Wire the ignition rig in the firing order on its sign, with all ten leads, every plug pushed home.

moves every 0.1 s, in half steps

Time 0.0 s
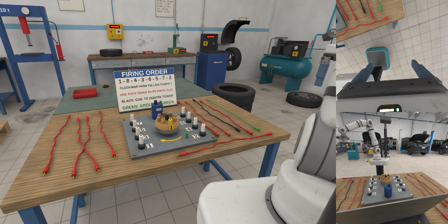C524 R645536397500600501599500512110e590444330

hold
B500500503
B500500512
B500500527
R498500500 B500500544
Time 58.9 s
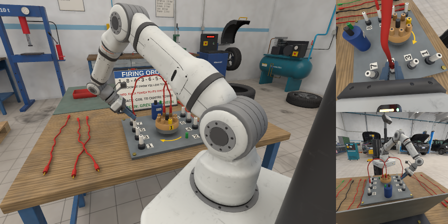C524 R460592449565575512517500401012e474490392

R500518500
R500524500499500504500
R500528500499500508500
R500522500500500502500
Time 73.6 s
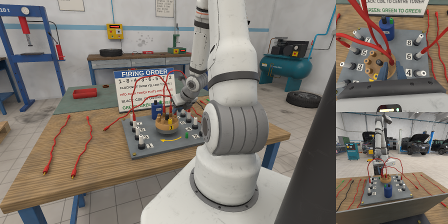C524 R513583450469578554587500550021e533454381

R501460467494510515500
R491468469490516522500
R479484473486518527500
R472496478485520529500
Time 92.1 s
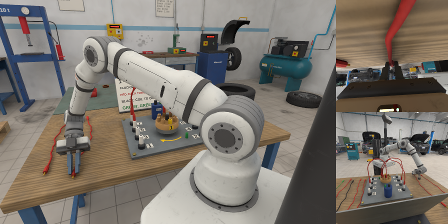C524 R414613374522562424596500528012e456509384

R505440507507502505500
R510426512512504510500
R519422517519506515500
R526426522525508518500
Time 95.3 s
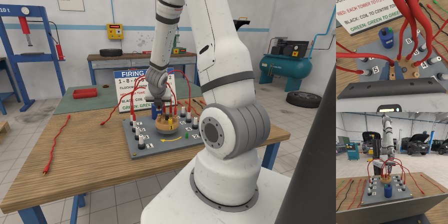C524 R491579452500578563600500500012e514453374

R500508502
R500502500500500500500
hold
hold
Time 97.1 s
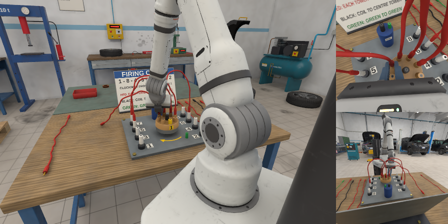C524 R491587453500577564600500499012e510457381

R498526500494500501500
R498522498498500500500
R498512498
R498500498
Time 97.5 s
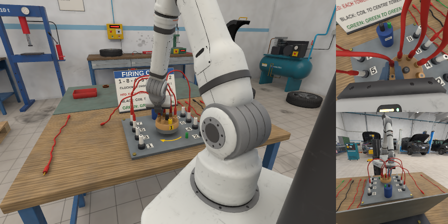C524 R491587453500577564600500499012e509458381

R498498498
hold
hold
R498498498498498500510
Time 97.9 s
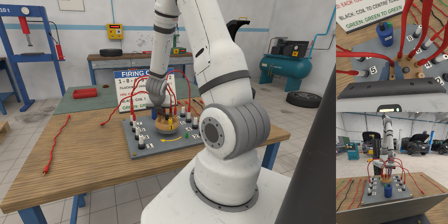C524 R491587453501578563600500499012e510457380

R498498498498498500509
hold
R500498500500500502500
R502496500
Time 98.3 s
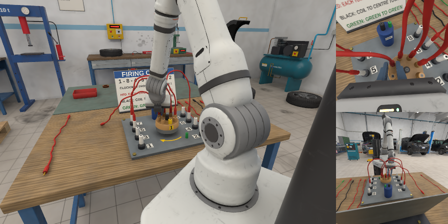C524 R491586453500578562600501500021e510457380

R500484490
R496470476500502502500
R486464464500506510500
R472466456497510519500
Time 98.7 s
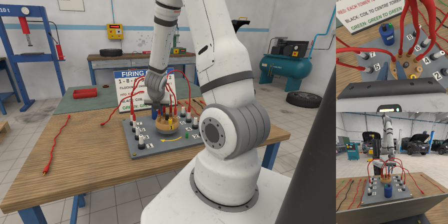C524 R489580447498578562600506497021e512453374

R460482456494514527500
R453498459491516532500
R451512464489518532500
R450514468487518533505
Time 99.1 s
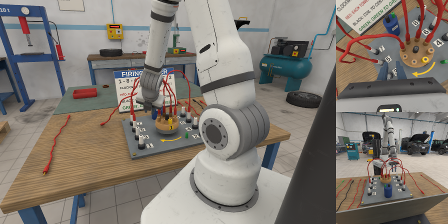C524 R479580438487580558595527484021e512451368

R449514472485518531500
R449514476483520529500
R446514481482522527500
R443510489480522526500
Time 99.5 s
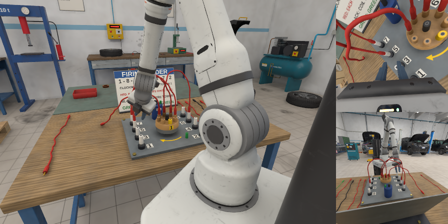C524 R467584434478583551584543466026e508452369

R441506498480522526500
R438502506478522524500
R433500513478522524500
R430496518479522522500
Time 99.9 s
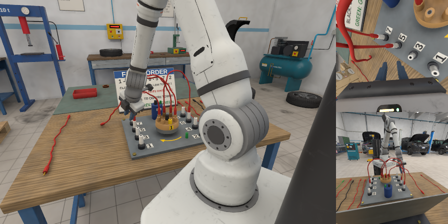C524 R454584435471586542568549445026e504455372

R434494517477524522500
R434492517477524520500
R436492517477526518500
R438494517478526516500
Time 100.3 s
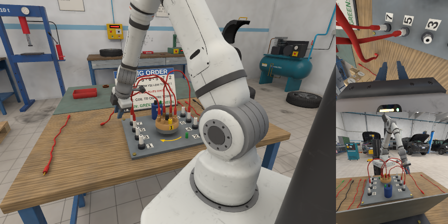C524 R440583439465588533549547426026e499459376

R443496520478528516500
R443500522478530514500
R446504527478530512500
R451510535479532510500
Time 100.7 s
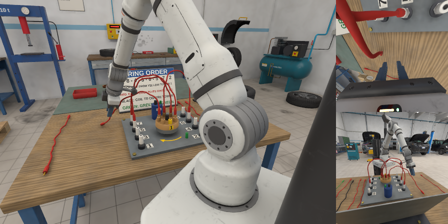C524 R429584444463589526527537411026e494464380

R456514542481534509500
R459518545483534507500
R463520547486534502500
R467524546488536500500
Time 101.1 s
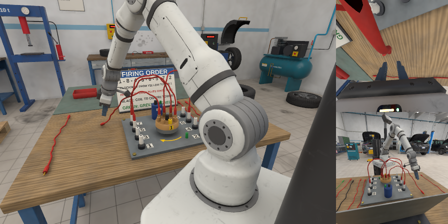C524 R420588454467591524503526404026e487472387

R471524542488538500500
R472526539490538500500
R474528537494538499500
R475530533496538499500
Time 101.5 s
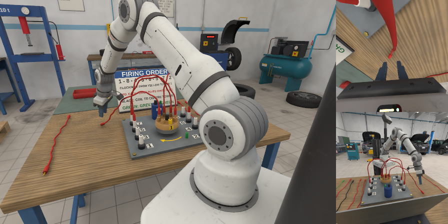C524 R414594462475593526476520405026e481482392

R478530526496532499500
R485528519498522498500
R492522514500512500500
R495514507500506500500
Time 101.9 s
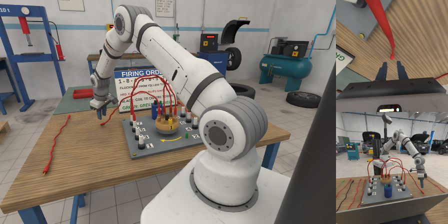C524 R411599466479594527463518409026e476490395

hold
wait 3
R500500500
hold
hold
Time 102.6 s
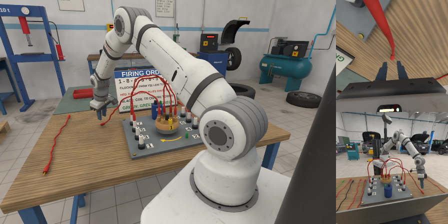C524 R411600466479594527462518409026e476491395

R500506502495508505505
R499512504490518510500
R499518506488522512500
R497524507488522512500
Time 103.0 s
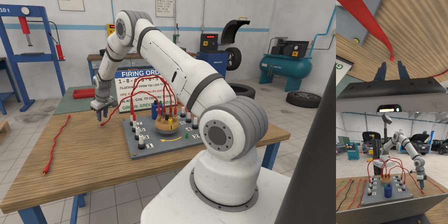C524 R411603467476594523450509414031e476493397

R495528507488522510500
R493532507490520510500
R493536507493512507500
R493536507
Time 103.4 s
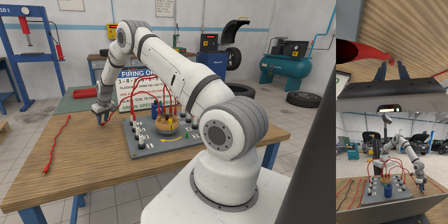C524 R409610469473594520440500420031e475499401

R495528505
R496520503
hold
hold
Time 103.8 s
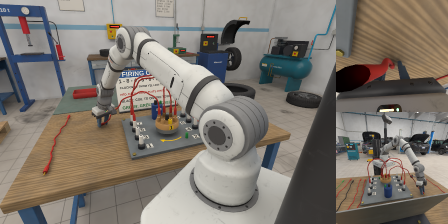C524 R409613470473594520441500420031e474503402

R500500500500500500468
hold
hold
hold
hold
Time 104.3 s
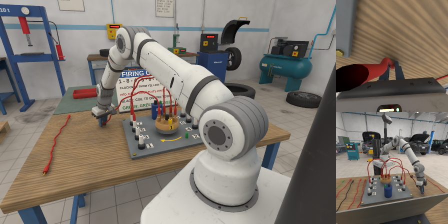C524 R409614470473594520441500420014e474503402

hold
hold
hold
R502482500
R504462497500498498500
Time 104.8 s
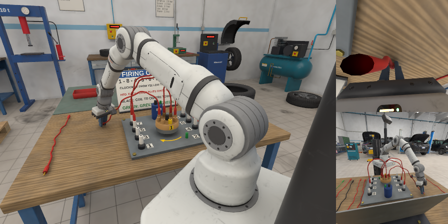C524 R409613470473594520441500420013e474502402

R512448490501492492500
R523450480502486486500
R534462472501480480500
R543476468502476475500
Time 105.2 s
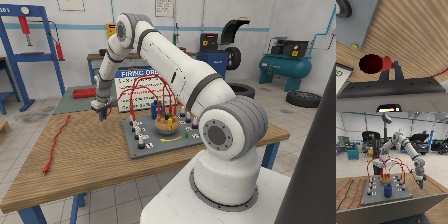C524 R413603466480596519449506414013e476494398

R547486468502474473500
R545488468502472473500
R545486468500472474500
R547484468500474474500
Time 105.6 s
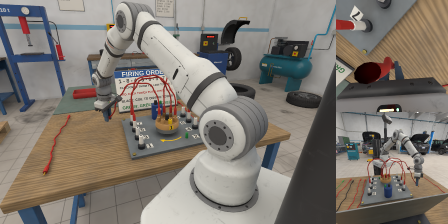C524 R423600459495598517469515406013e477488394

R547480468502474473500
R547480468502474473500
R545480468500474474500
R545482468500474474500
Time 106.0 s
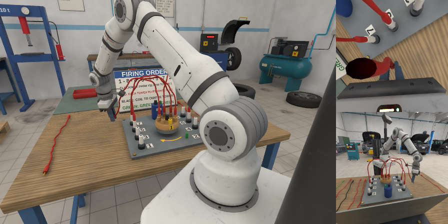C524 R433596452511598518491519402013e479482390

R546480470502474475500
R546480470502474475500
R546480470500474474500
R546482472500474474500
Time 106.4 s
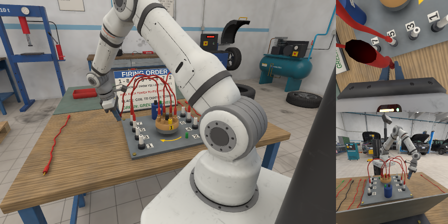C524 R443592446524594523514520403013e480476384

R546482472502474473500
R544480472502474473500
R542478471500474474500
R542478471500474474500
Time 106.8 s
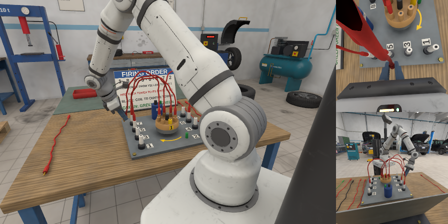C524 R452588440537588529536516408013e481472379

R544478470500474474500
R542476471500474474500
R542480473500474474500
R540488475500474476500
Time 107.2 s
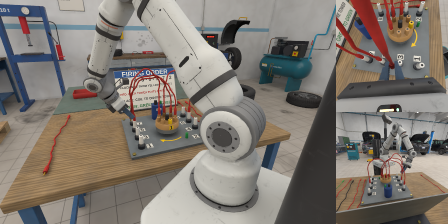C524 R461583434547580538556507417013e483467374

R534508484501482482500
R523524494500490488500
R512528500
R506518501500498498500
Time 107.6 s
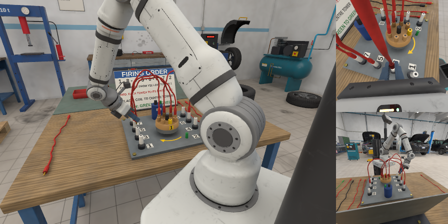C524 R466587432551575542564500423013e481468374

hold
R502502500
R500500500
hold
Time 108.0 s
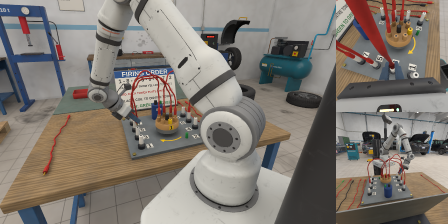C524 R467588432551575543564500423013e481469374

hold
R500500500
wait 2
R500508500
R500516500
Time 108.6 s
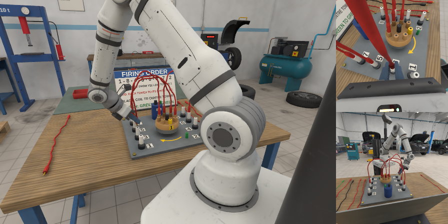C524 R467589432551575543564501423013e480469374

R498522500
R500522498498500502500
hold
R498508498
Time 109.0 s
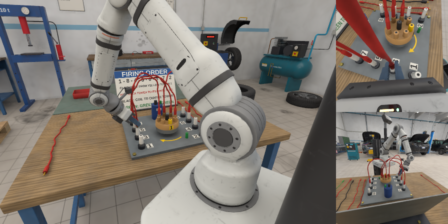C524 R467592432550575543564501423013e479471376

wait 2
R498500498
hold
R498502498
R498508500
R500516500
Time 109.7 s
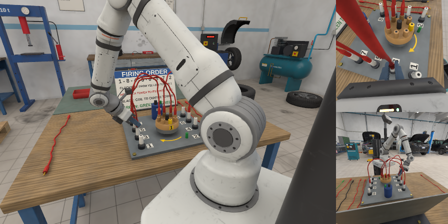C524 R467593432550575542564501423013e478472376

R500524500497500505500
R500530500
R500522500500500500500
R498522500504500497500
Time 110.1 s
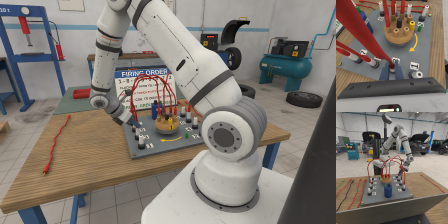C524 R467594432551575543564501423013e477473377

hold
R500522500496500503500
R500510500
R500500500
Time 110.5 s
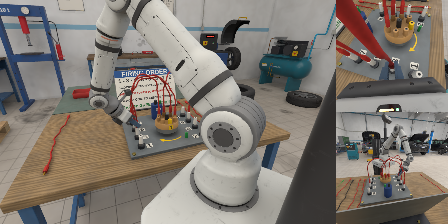C524 R467594432551575543564501423013e477473376

R500496500
hold
hold
R500496500500500500510
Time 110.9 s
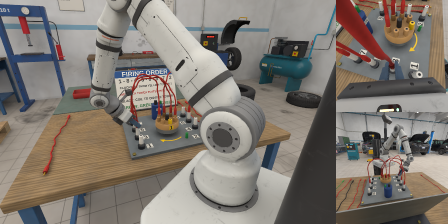C524 R467594432550576542564501423013e478472376

R500496500500500500509
hold
hold
R495492495
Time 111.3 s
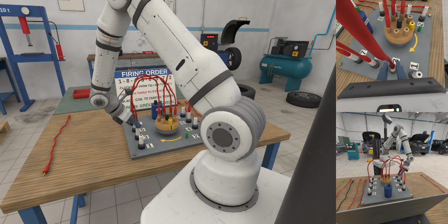C524 R467594432550576542564501423022e478472376

R488478490
R479460481496494501500
R471446472490488504500
R473442470487482504500
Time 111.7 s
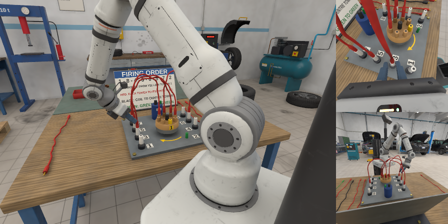C524 R462585427546578542568498427022e481467371

R479448471481476507500
R490460477477470508500
R503468481477470506500
R520476484477470506510
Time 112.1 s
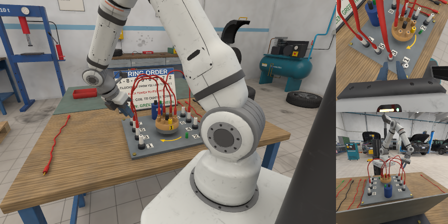C524 R460576422534586537582492444022e490458365

R536484486474472504500
R559492490472474503500
R580502493470476503500
R596510494468480503500
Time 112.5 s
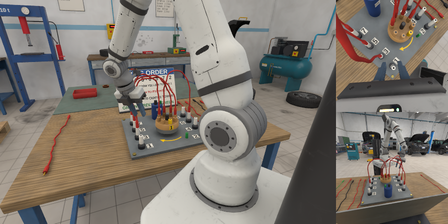C524 R474576420525594524592485463032e503452363

R605514494468484501500
R609516496470486501500
R608518502472486501500
R609518510472486501500
